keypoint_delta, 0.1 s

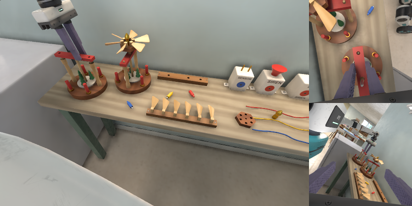R 360 202 41, -87 7 48, 41 -43 80, 128. L -295 290 510, 14 99 -3, -22 0 -98, 25. Base. Head 24 49. Camera 466, 0 75 66, 100 0 0

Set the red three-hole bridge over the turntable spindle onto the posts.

R500500500 L500511500505500524495500476 B500500500
